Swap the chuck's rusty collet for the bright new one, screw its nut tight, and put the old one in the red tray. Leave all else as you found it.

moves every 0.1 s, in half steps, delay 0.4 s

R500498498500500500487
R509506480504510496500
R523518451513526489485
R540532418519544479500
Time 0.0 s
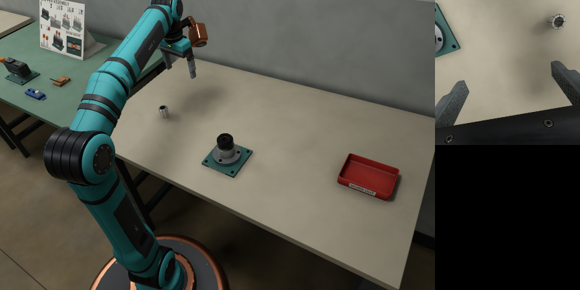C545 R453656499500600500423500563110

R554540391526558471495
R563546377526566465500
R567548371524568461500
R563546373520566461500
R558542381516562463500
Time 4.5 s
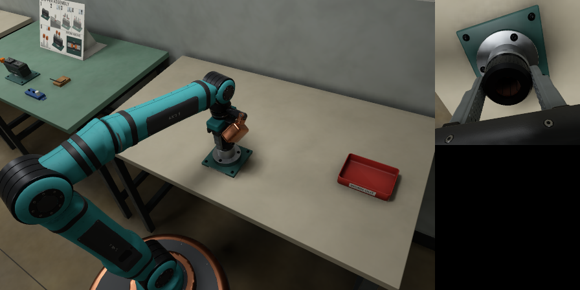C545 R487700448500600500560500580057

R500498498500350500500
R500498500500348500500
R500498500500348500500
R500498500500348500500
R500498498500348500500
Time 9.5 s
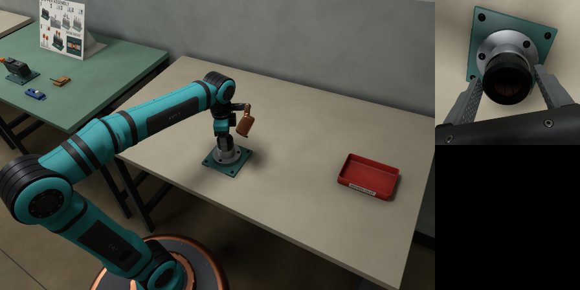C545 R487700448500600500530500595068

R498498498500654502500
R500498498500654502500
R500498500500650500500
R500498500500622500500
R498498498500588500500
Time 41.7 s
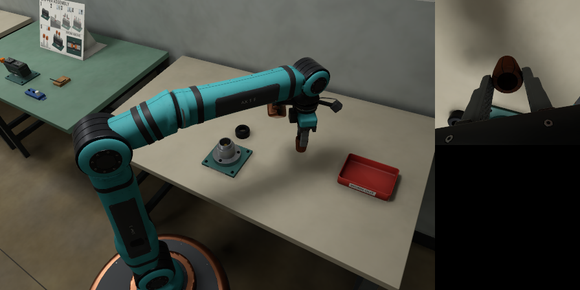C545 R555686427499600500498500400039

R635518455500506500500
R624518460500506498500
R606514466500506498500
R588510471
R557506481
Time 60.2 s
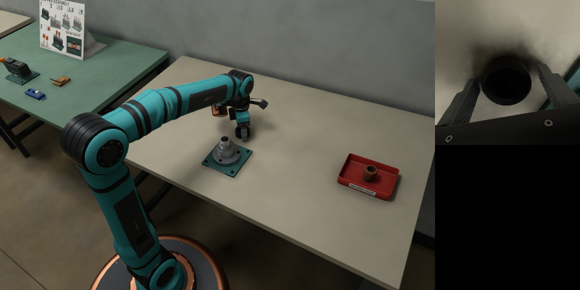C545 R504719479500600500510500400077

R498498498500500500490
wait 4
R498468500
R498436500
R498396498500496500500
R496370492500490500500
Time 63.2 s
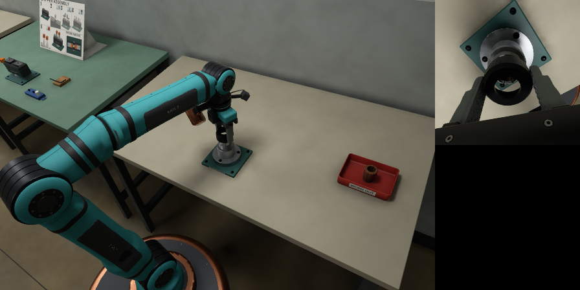C545 R488692448499600499554500416057

R498520498
R498512500
hold
hold
hold
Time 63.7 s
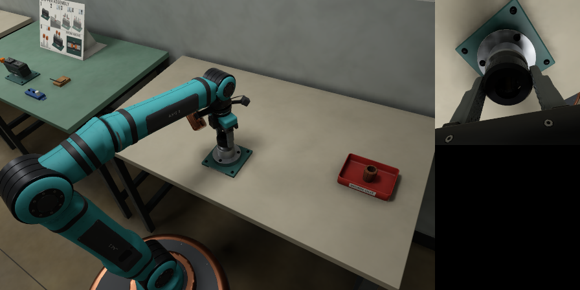C545 R487698448499600500554500416057

R500498498500524498500
R500498496500552498500
R500498496500590498500
R500498496500618498500
R500498496500636498500
R500498496498646498500
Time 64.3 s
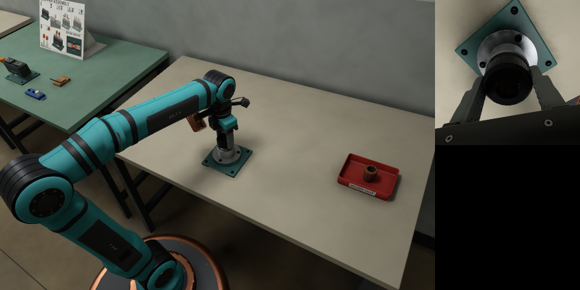C545 R487699448500600500550500413057

R500498496498650498500
R500498496498652498500
R500498496498652498500
R500498496498652500500
R500498496500650500500
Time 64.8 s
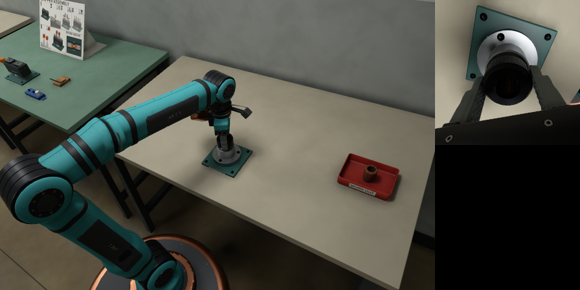C545 R487699448500600500474500404057

R500498496500650500500
R500498496498652500500
R500498498498652500500
R500498498498652500500
R500498498498652500500
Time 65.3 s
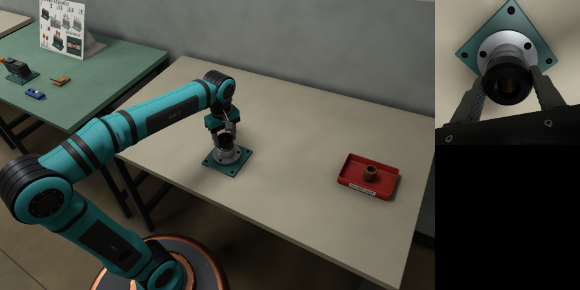C545 R487699448500600500405500470057

R500498498498652498500
R500498498498652498500
R500498498498652498500
R500498498498652498500
R500498498498652498500
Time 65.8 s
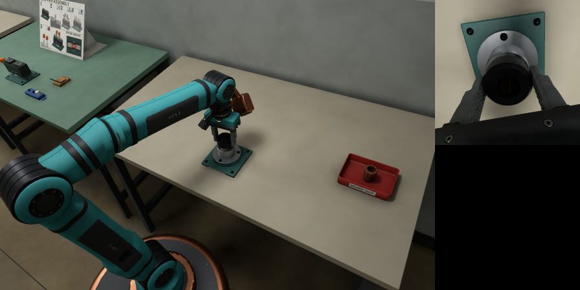C545 R487699448499600500423500564057

R500498498498650498500
R500498498498650498500
R500498496498650500500
R500498496498652500500
R500498496498652500500
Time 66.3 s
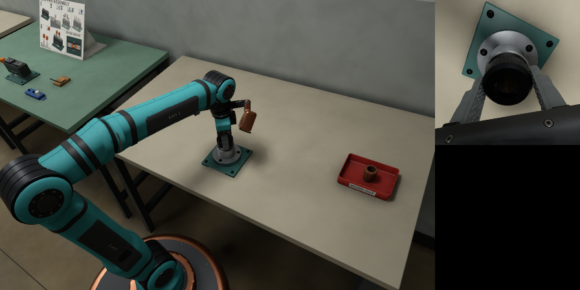C545 R487699448500600500512500599057

R500498496498652500500
R500498498498652500500
R500498498498652500500
R500498498500646500500
R500498496500614500500
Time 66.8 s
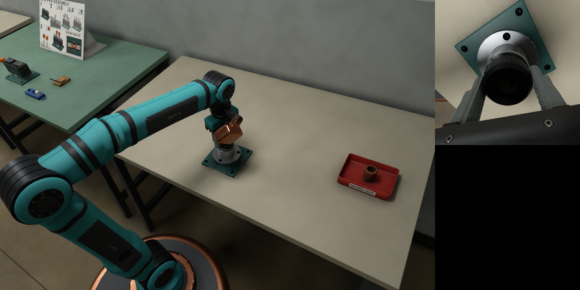C545 R487699448500600500590500544057

R500498496500576500511
R500498496500540500500
hold
hold
hold
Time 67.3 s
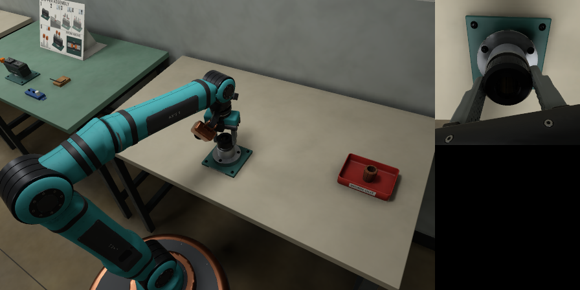C545 R487699448500600500590500456057

hold
R498498500500454500500
R498498500500408500500
R498498498500368500500
R498498498500352500500
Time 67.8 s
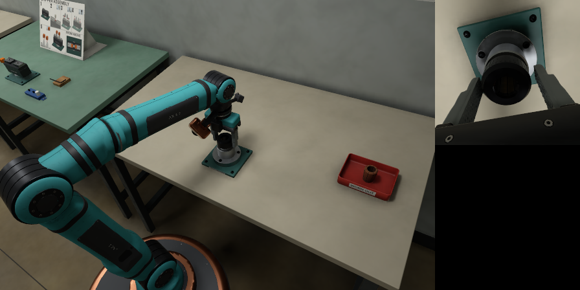C545 R487699448500600500584500446068

R498498498500346500500
R500498498500344500500
R500498500500344500500
R500498498500344500500
R498498498500344500500
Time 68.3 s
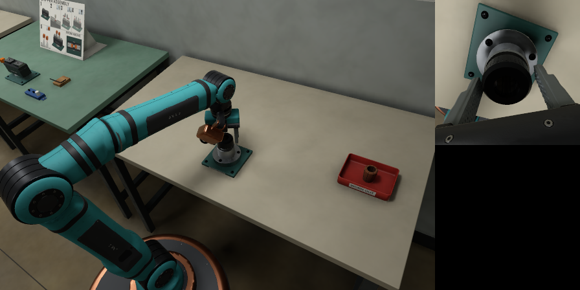C545 R487699448500600500598500518068

R498498498500344500500
R498498498500344500500
R498498500500344500500
R498498500500344500500
R498498500500344502500
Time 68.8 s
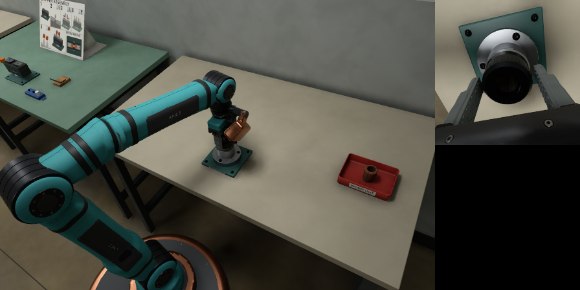C545 R487699448500600499535501594068

R498498498502344502500
R500498498502344502500
R500498498502344500500
R500496498502344500500
R498498498500344500500
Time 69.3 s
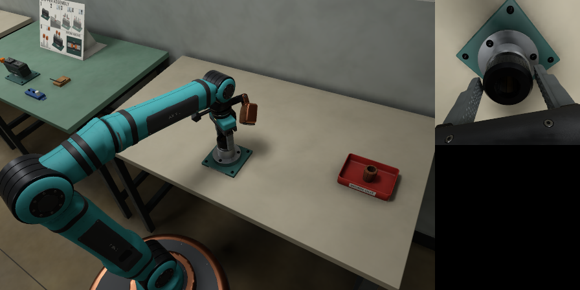C545 R487699448500600499438501578068

R498498498500344502500
R498498498500344502500
R498498498500346502500
R500498500500346502500
R500498500500344500500
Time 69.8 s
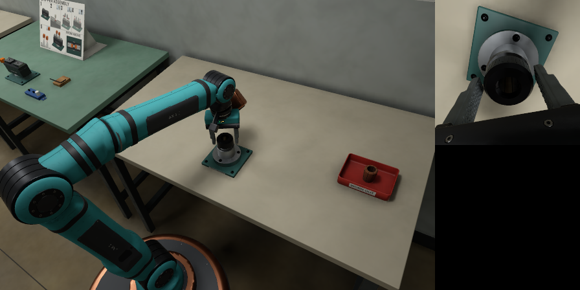C545 R487699448500600499401500486068

R500498500500344500500
R498498498500344502500
R498498498500344502500
R498498498500350502500
R500498498500382502500
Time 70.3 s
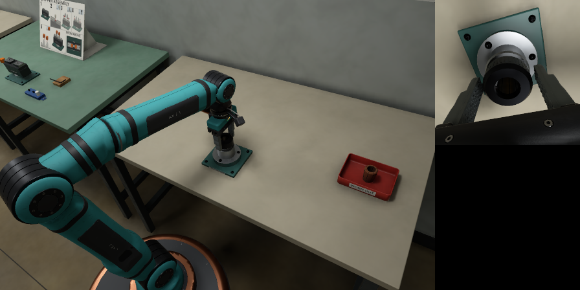C545 R488699448500600499461499408068

R498498498500418500500
R498498500500456500500
R498498500
hold
R500498498500498500460
